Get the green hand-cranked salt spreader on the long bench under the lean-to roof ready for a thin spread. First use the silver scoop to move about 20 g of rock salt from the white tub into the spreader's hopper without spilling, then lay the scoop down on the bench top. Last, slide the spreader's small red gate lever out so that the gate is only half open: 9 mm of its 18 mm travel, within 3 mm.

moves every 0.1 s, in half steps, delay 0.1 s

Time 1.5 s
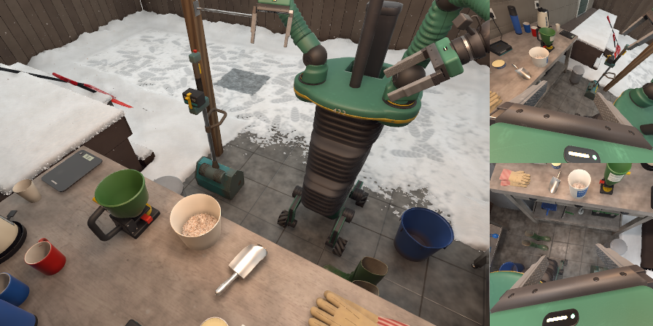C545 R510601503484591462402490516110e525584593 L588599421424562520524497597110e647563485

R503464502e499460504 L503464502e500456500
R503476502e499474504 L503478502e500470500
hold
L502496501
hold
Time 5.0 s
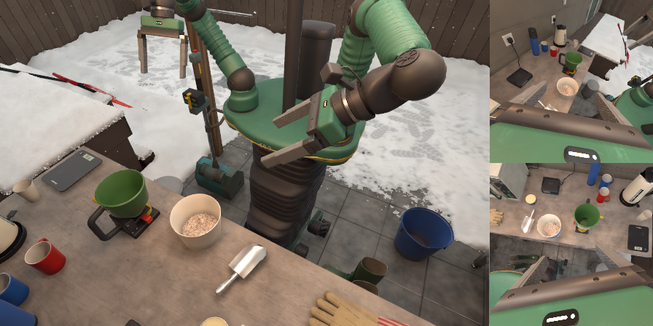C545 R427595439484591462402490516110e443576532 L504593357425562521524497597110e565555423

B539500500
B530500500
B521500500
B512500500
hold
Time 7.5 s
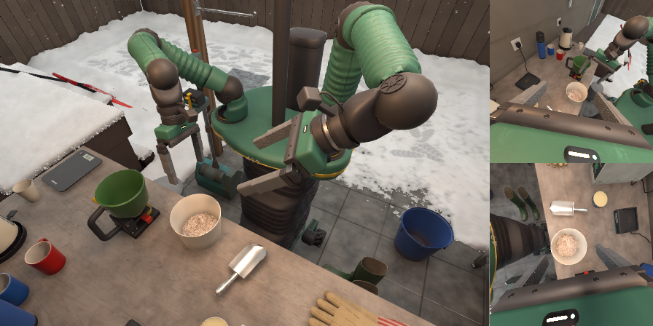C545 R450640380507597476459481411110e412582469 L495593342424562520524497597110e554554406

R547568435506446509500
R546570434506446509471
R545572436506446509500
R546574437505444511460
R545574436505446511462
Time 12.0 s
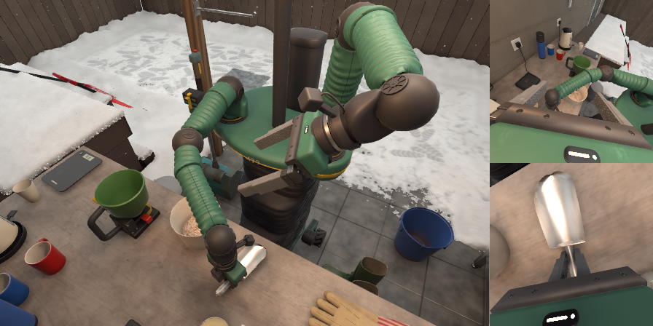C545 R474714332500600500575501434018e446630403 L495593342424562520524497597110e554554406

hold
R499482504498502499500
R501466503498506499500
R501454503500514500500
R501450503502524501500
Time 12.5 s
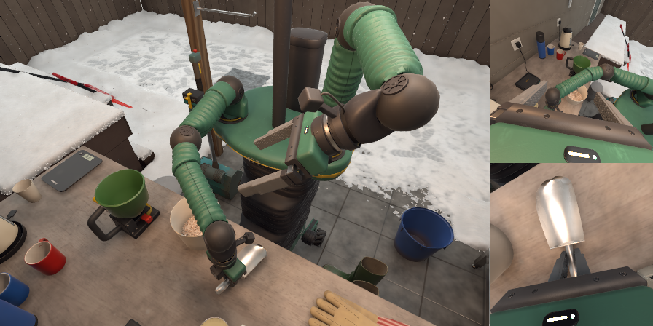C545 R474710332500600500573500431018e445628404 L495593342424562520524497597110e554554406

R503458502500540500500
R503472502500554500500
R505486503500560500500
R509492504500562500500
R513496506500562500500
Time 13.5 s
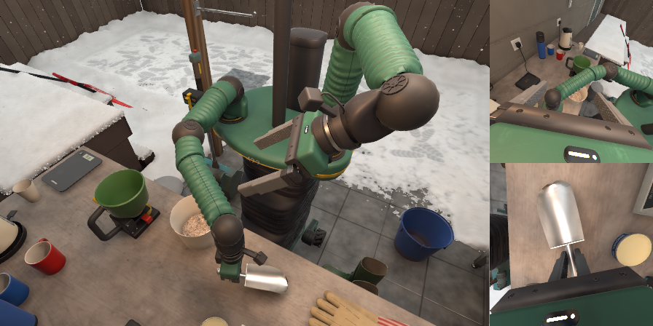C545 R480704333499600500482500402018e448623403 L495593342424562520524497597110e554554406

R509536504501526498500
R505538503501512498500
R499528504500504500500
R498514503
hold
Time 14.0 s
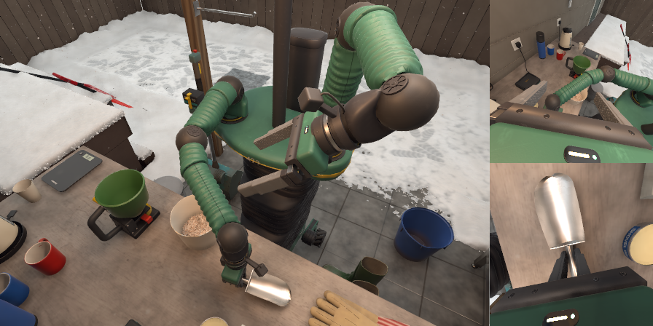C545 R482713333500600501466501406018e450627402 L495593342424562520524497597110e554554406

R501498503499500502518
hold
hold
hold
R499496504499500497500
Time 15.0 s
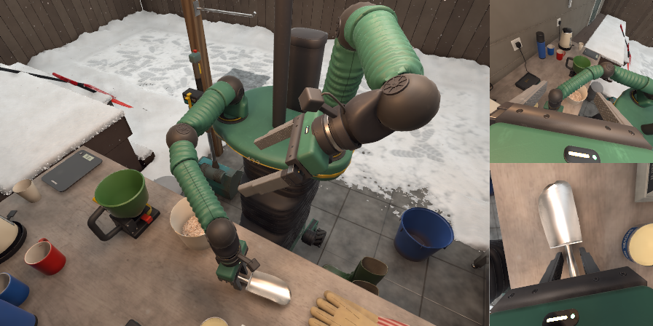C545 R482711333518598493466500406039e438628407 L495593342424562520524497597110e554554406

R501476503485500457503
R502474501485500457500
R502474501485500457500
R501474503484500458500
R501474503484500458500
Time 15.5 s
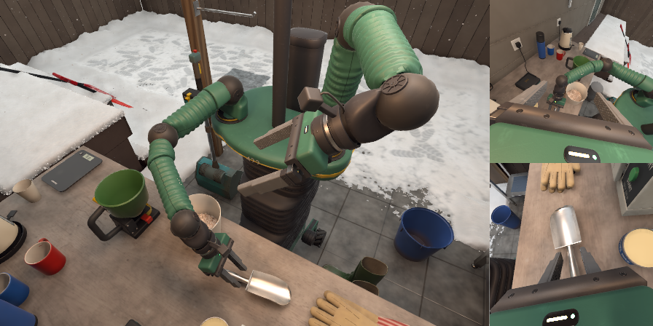C545 R482706333550585482466500406042e423635417 L495593342424562520524497597110e554554406

R501476503489500466500
R498482503491500477503
R499490502494500487500
hold
hold
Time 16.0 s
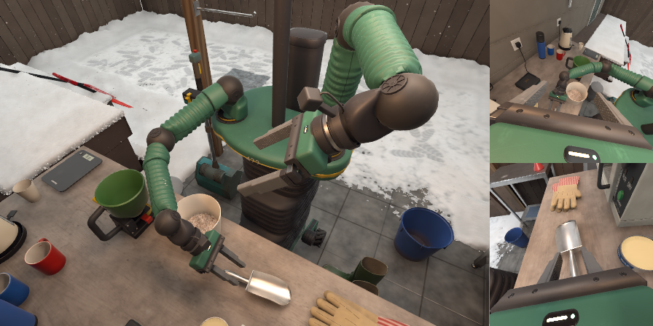C545 R482702333567570476466500406045e417645425 L495593342424562520524497597110e554554406

hold
hold
hold
R503512502500500500497
R508526503500500500490
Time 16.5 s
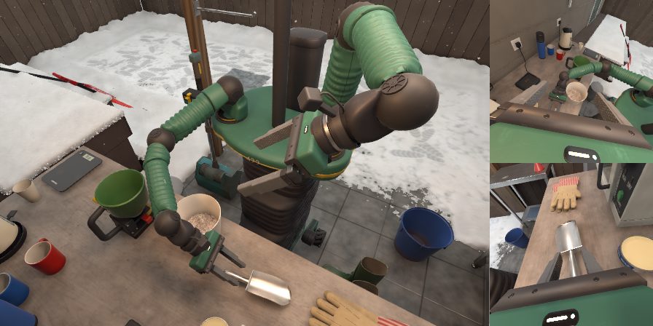C545 R482702333567570476466500406045e417646425 L495593342424562520524497597110e554554406

R513536502
R514540500500498500495
R516534498
R513524499500500500497
R510510499
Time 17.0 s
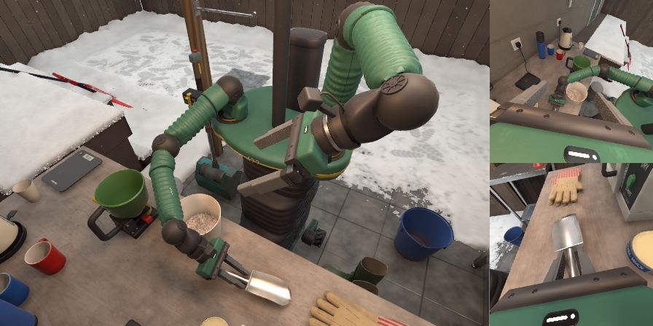C545 R486712332568570477467500406027e420651423 L495593342424562520524497597110e554554406

R507502500
hold
R502498501
R501498503498500499473
hold
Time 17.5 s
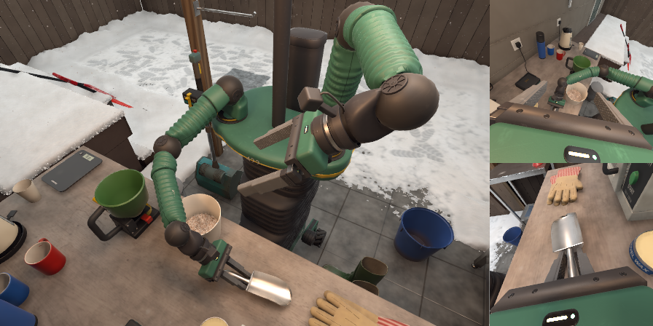C545 R487713332568570476467500406020e421651422 L495593342424562520524497597110e554554406

R501496503500500500500
hold
hold
hold
R496482507
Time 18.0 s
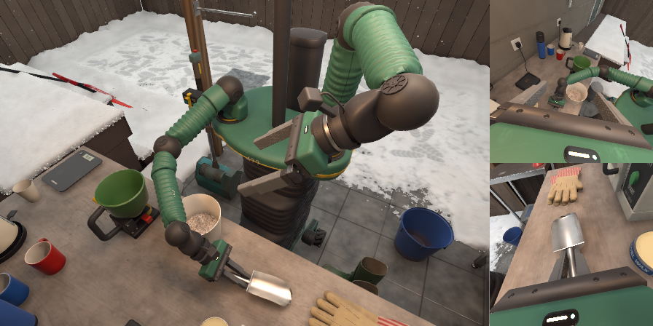C545 R487713332568570476467500406017e421652422 L495593342424562520524497597110e554554406

R493464510502502501500
R488438514502502504500
R485416519504502505500
R481406521504502505500
R483404522504502505500
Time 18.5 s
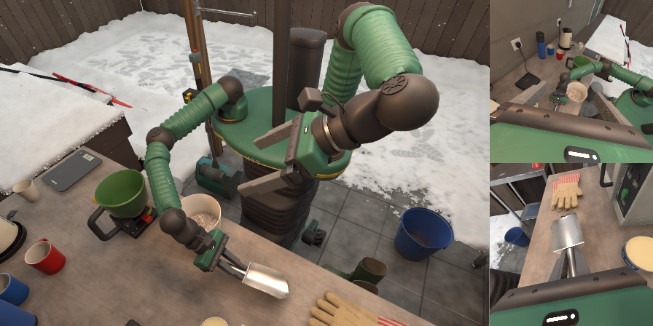C545 R484700334565572476465501406017e417644424 L495593342424562520524497597110e554554406

R482406524504504505500
R479410525506504506500
R473418530507506507500
R467424538509506511500
R458434549512508515500
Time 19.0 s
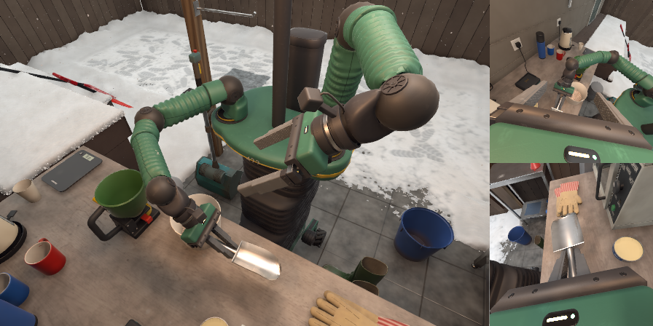C545 R478678341559578477460503408017e411628429 L495593342424562520524497597110e554554406

R449442555514512519500
R441452564519514522500
R435458572521514526500
R430464576521516526500
R428466580523516527500
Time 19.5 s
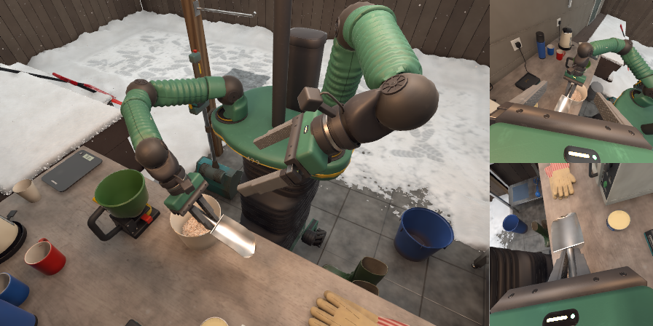C545 R463665356540590484449507414017e408609439 L495593342424562520524497597110e554554406

R427466581523516527500
R427464581522518529500
R427464581522518529500
R428464580523516530500
R429464578523516527500
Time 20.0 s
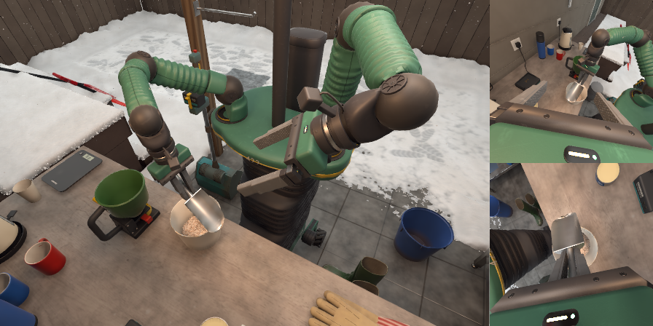C545 R444656377514599498434508425017e409592452 L495593342424562520524497597110e554554406

R435466572521516526500
R452474555516512520500
R470482535511506512500
R485490519506504506500
R494494508
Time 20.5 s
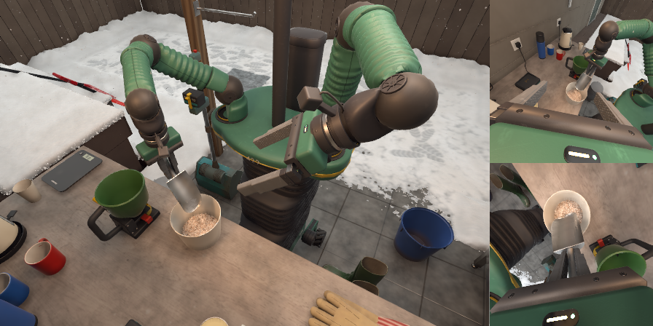C545 R431650391497599511425505434017e414583459 L495593342424562520524497597110e554554406

hold
hold
hold
hold
hold
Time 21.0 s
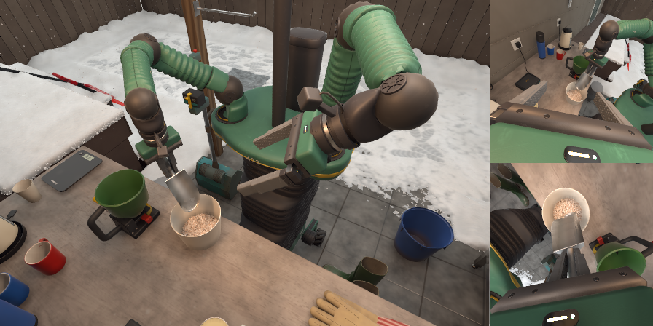C545 R431650391496599511425505434017e414582459 L495593342424562520524497597110e554554406

R503496499
hold
hold
hold
R502514501504500505500
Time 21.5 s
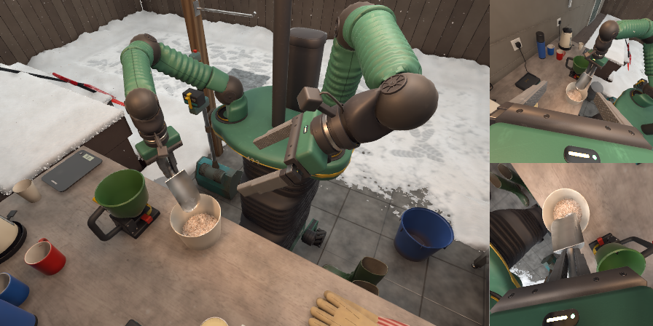C545 R431650391496599511425505434017e414582459 L495593342424562520524497597110e554554406

R506534499511500512500
R508558496518500517500
R510572492522500522500e514528421
R510578492522498524500
R512576493522498524500
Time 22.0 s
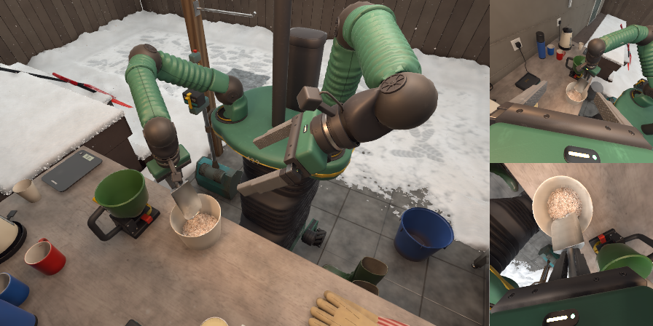C545 R432664390483595526424504435017e416585447 L495593342424562520524497597110e554554406

R509562497515500517500
R506548499508500510500
R503536499
R503528499
R507518497
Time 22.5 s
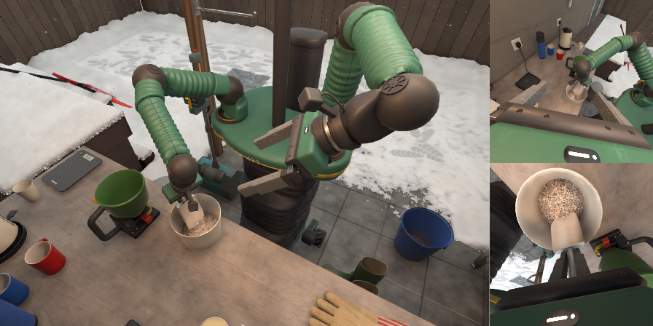C545 R434679388473589535424502435017e421593432 L495593342424562520524497597110e554554406

R513510492
R517504485
R518500483
R517496485498500496500
R514492490494500494500
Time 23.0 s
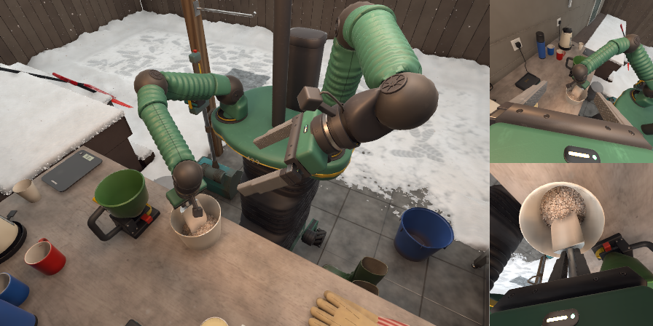C545 R437681385473589535424502435017e423596428 L495593342424562520524497597110e554554406

R506482499488500490500
R496472507484500485500
R488460514478500478500
R485454519476500475500
R483446522471500471500e451486607
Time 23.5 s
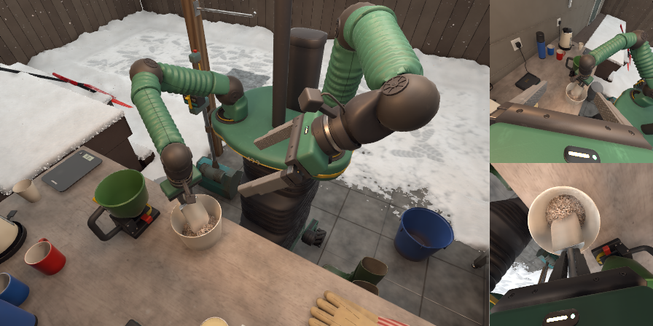C545 R437675385484596523425503434017e418592437 L495593342424562521524497597110e554554406

R481444521467500466500
R481444521467500464500
R481446521467500464500
R482452519465500465500
R485460516464502464500
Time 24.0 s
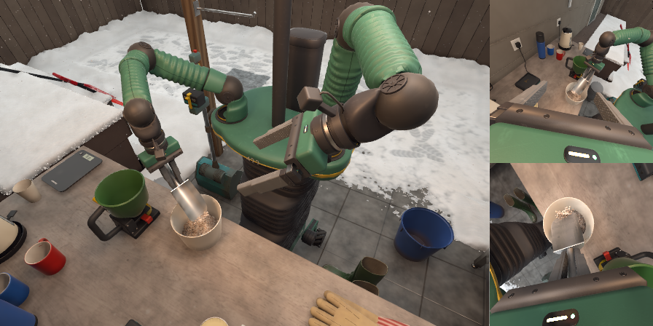C545 R432661390515599493426506433017e406592468 L495593342424562520524497597110e554555406

R487468516465502462500
R488474514465500462500
R488480514462500463500
R490484512460500462500
R490486515462500463500
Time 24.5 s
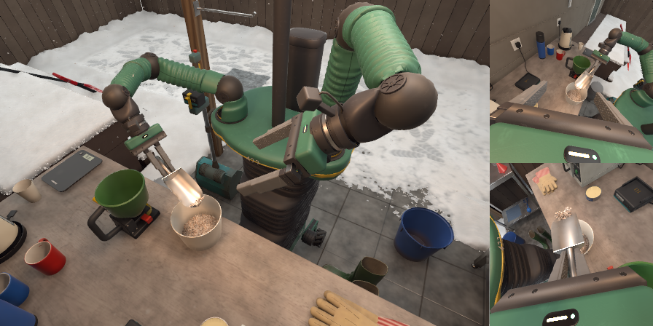C545 R428654394545581462428508431017e399612494 L494593342424562520524497597110e554555406

R487488516464500464500
R482490517465502465500
R473492518469506470500
R454498527477514480500
R436504535484520487500
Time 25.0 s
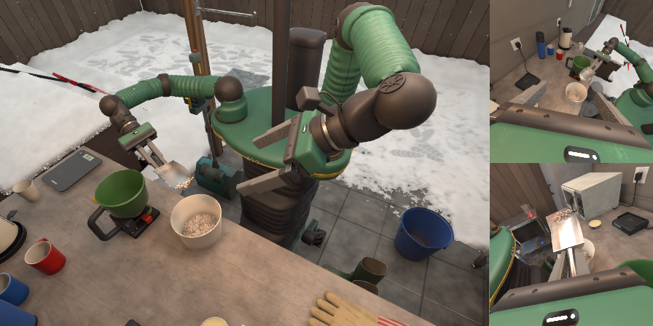C545 R422652398563548439428507431017e402640509 L494593342424562520524497597110e554555406

R423508540488524492500
R416508540492526494500
R413510541493528496500
R413510541495528497500
R413508541493528496500
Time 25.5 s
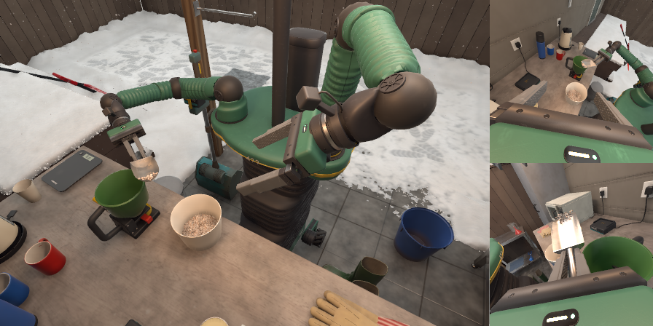C545 R400655409550538422415507448017e411651520 L494593342424562520524497597110e554555406

R416508540492528497500
R423508538494526498500
R433506532495522497500
R454504522497514498500
R474500514497510501500
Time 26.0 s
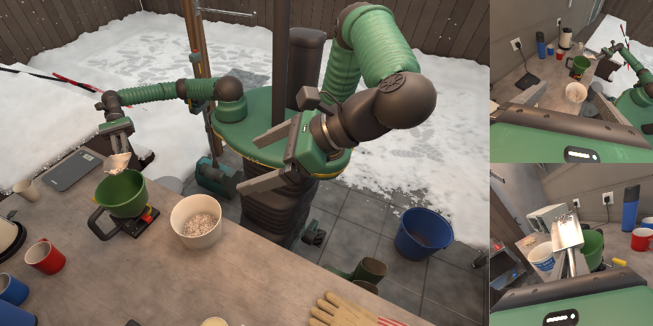C545 R379658418533532411406508468017e416655525 L494593342424562520524497597110e554555406

R489498505
R499496502
hold
hold
hold
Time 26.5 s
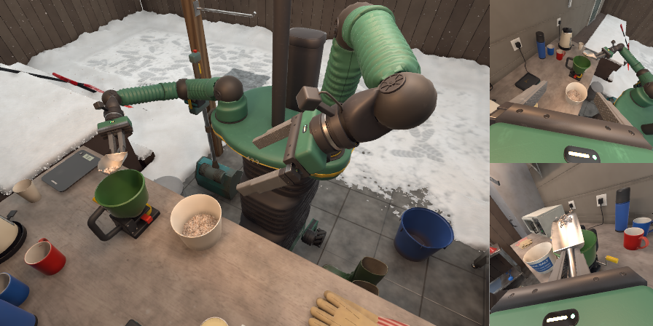C545 R376659419530531410405507471017e417656526 L494593342424562520524497597110e554555406

hold
R504494501
hold
R504494501
hold
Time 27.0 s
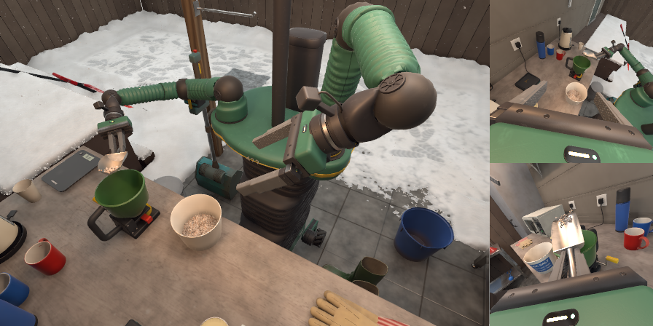C545 R376659419530531410405507471017e417655526 L494593342424562520524497597110e554555406

R504496501
hold
R504494501504500501500
R503488499515500503500
R504482498531500508500
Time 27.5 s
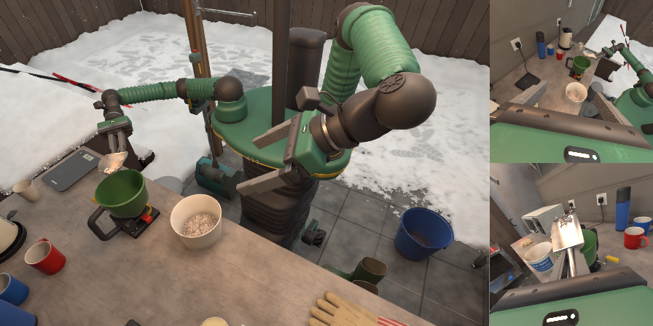C545 R376658419530534411405508471017e417655526 L494593342424562520524497597110e554555406

R503474495549500513500
R502468497558500517500
R504464498563500517500
R504466498562500519500
R503468495559498522500
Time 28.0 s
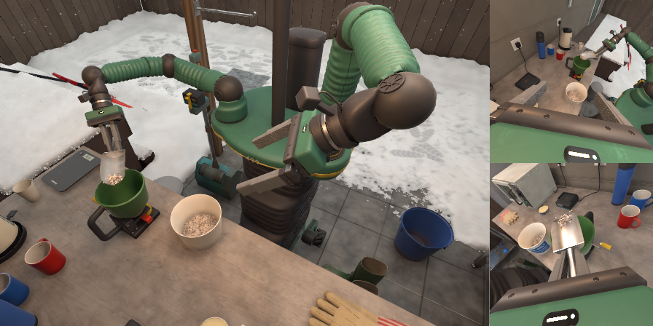C545 R376652418523575437404508475017e409625521 L494593342424562520524497597110e554555406

R504470491554494526500
R505472484548490532500
R507478478542486538500
R508480474537482541500
R507486476529476543500
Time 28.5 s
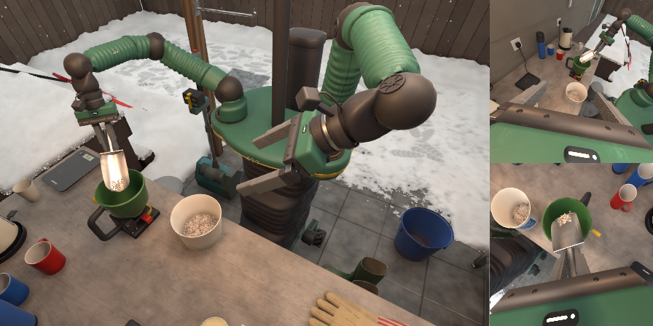C545 R377646414500598479405493468017e407596501 L494593342424562520524497597110e554555406

R505490477519468544500
R503494481512462544500
R502496482507458543500
R501498484503456543500
R504498483500452540500
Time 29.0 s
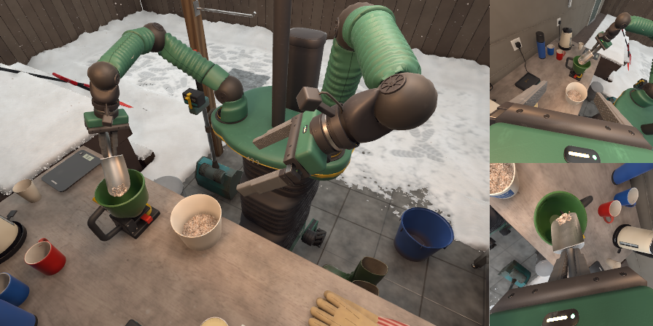C545 R377645408466593487429465438017e411586494 L495593342424562520524497597110e554555406

R504498486497452541500
R503498488497452541500
R504498491496452538500
R508496491493452536500
R507496493491452535500
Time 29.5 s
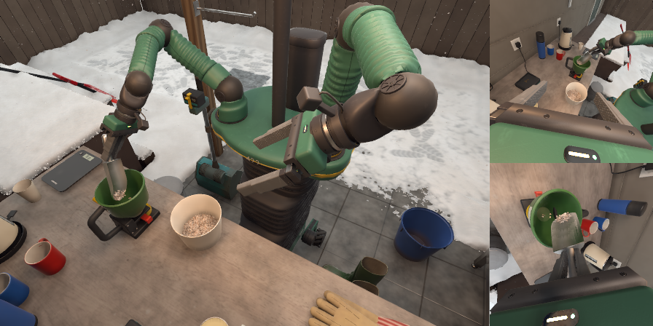C545 R377646404444575465479446419017e414587505 L495593342424562520524497597110e554555406

R508496496491452535500
R509496497491454535500
R511496498491454532500
R510494499491460528500e517560561
R509492501493468522500e517550547
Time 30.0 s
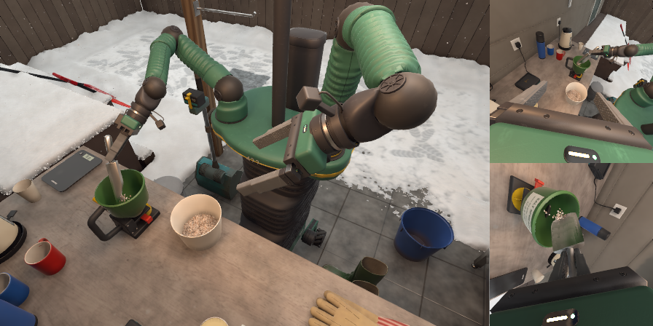C545 R379646403447552433534441427017e419602526 L494593342424562520524497597110e554555406

R509494501495476518500
R506494502496480514500
R504484501
R501472503498504496500
R496456502501522484500
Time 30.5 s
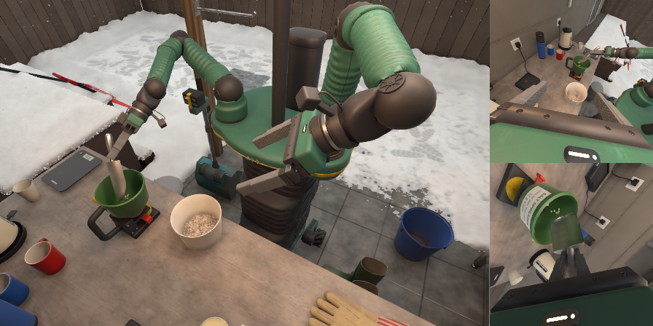C545 R380644403452545425549443434017e422606532 L494593342424562520524497597110e554555406

R494442501502536472500
R501438498504544464500e501414441
R512442496505546463500
R535456490511546462500
R566472484518544459500
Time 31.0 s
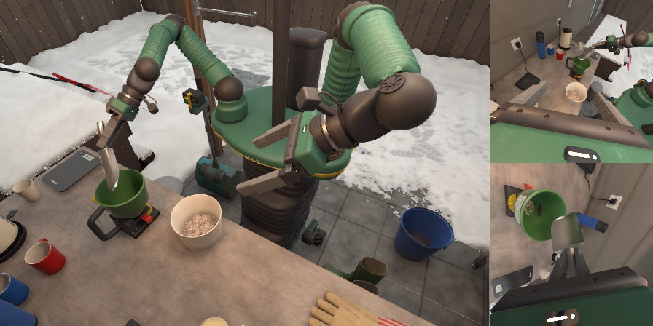C545 R381630402445566449501439421017e424583515 L494593342424562520524497597110e554554406

R591490478523542455500
R605504476525540454500
R607516475527538455500
R605528476528536458500
R598540478525534462500
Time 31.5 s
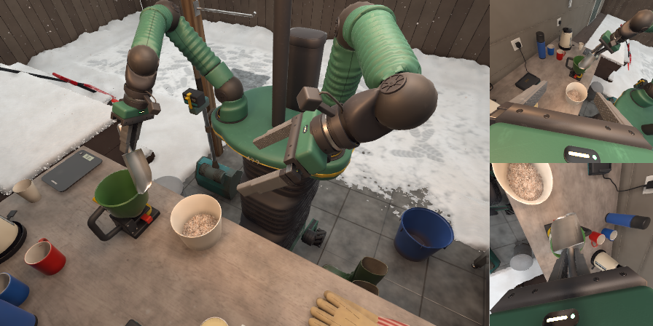C545 R404631397461590481456464418017e427569491 L495593342424562520524497597110e554554406

R590550480521532464500
R583556483518528466500
R579558485518526469500
R565548488515522474500
R544532491509514482500
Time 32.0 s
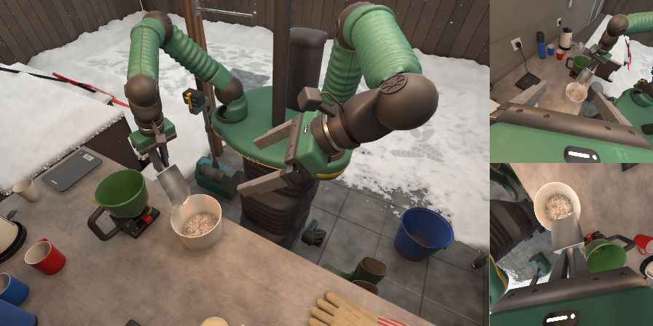C545 R426646392489599508429498430017e426569466 L495593342424562520524497597110e554554406

R525516495504508491500
R512506500501504496500
R505500503
hold
hold
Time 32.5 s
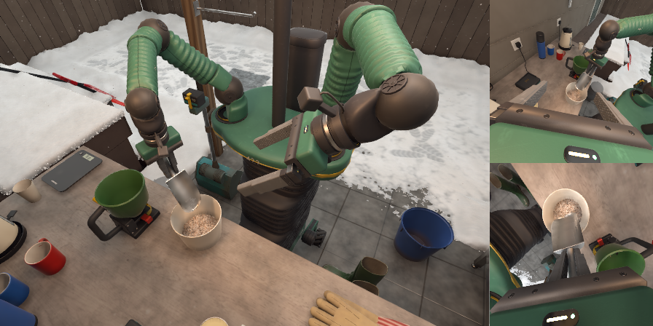C545 R431650390497599511425505434017e423572460 L495593342424562520524497597110e554554406

hold
hold
hold
R498496503
hold
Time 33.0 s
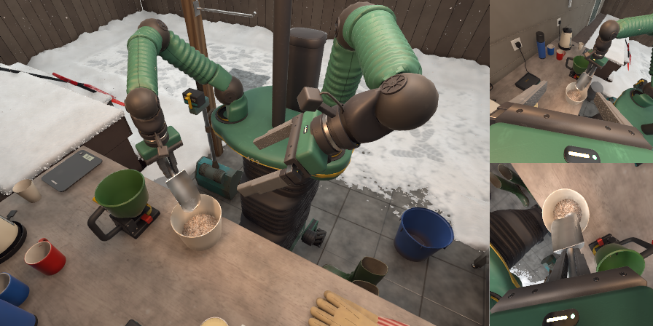C545 R431650390496599511425505434017e423572460 L495593342424562520524497597110e554554406

hold
hold
R506512499505500503500
R512530493511500509500
R517550485516500515500
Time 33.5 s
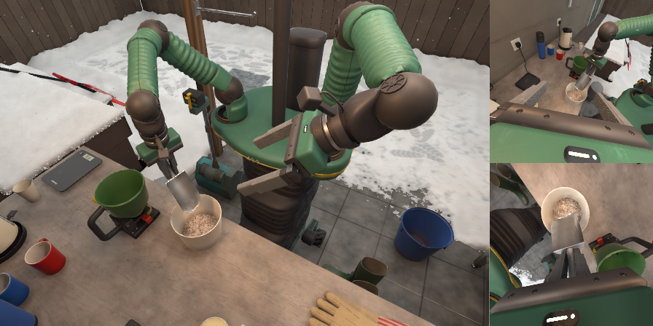C545 R431652390495599513425505434017e423573459 L495593342424562520524497597110e554554406

R520564480520500520500
R524570478521500523500
R523570479519498522500
R520562484515498517500
R517552489511500512500
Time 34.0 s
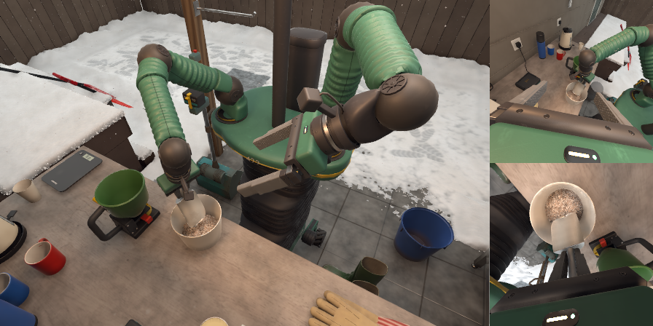C545 R436670385477592531424503435017e428581436 L495593342424562520524497597110e554554406

R511542495504500508500
R506532499
R503524499500500500500
R507516497
R511508491
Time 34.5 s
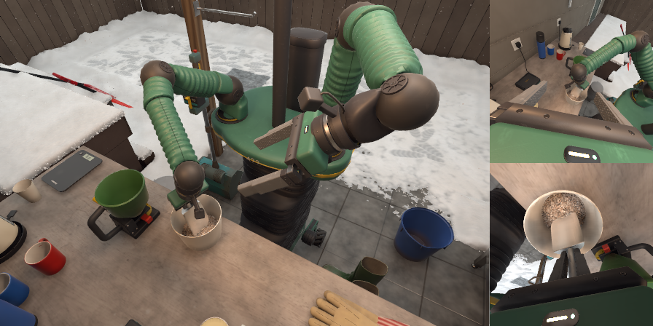C545 R439680383473590535424502435017e430589427 L495593342424562520524497597110e554554406

R516500487498500499500
R511492491493500496500
R504484498489500491500
R498474506486500486500
R491466513483500482500
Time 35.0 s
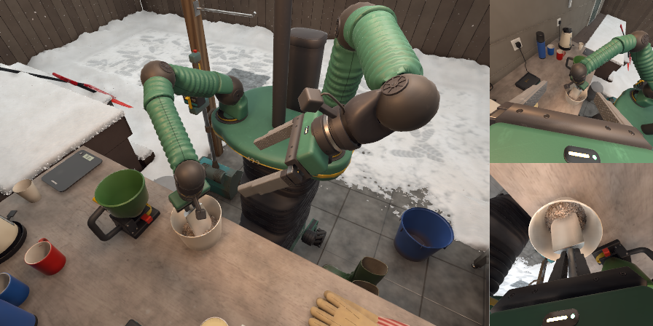C545 R441679380476592531424503435017e430589427 L495593342424562520524497597110e554554406

R482456520477500477500
R476450525473500472500
R473444530469500467500
R472442532467500466500
R472444532467500466500
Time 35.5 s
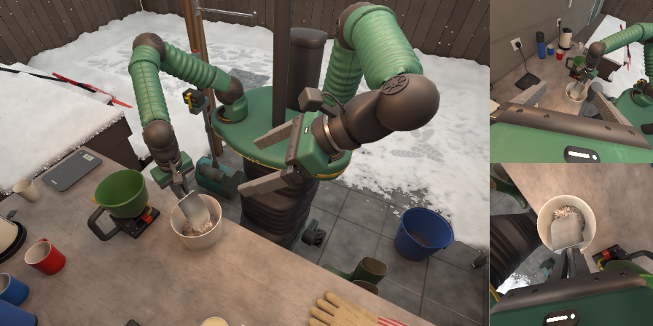C545 R436667386499600508425505434017e421579451 L495593342424562521524497597110e554554406

R474450528468500465500
R479458525467500464500
R482466519465500462500
R485474516465500462500
R487478516464500464500
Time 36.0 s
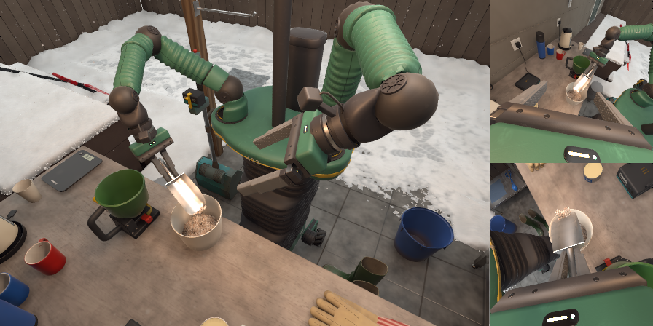C545 R430656392531592477427507432017e410585483 L495593342424562520524497597110e554554406

R488482514462500463500
R488486514462500463500
R488488514464502464500
R486488514465502465500e488632554
R479488517467504466500e498630547
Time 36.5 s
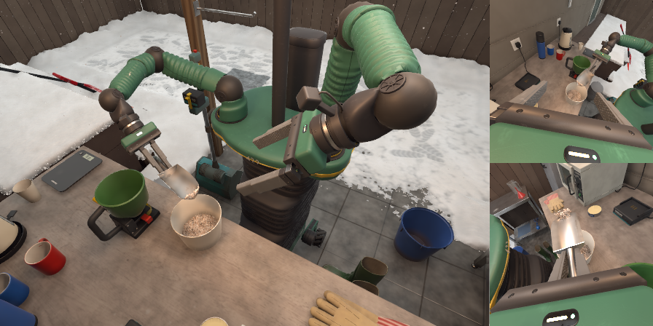C545 R426653395557565450429508430017e402610504 L494593342424562520524497597110e554554406

R468492522471506471500e510608543
R450500529479514481500
R434506535487522491500
R423508538492526494500
R419508540493526496500
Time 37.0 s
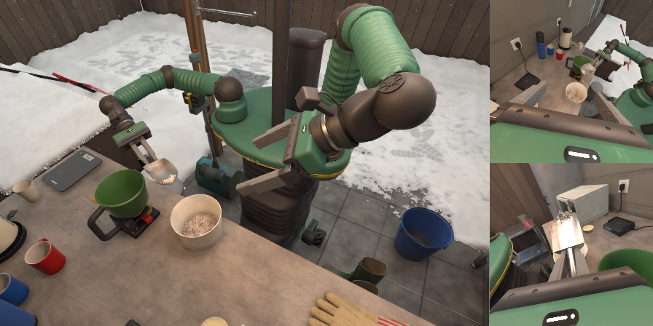C545 R410653403558541429421507439017e407637519 L494593342424562520524497597110e554555406

R416510540493526496500
R414510539492526497500
R414510539493528496500
R416508540493528496500
R424508539495524497500e520532513
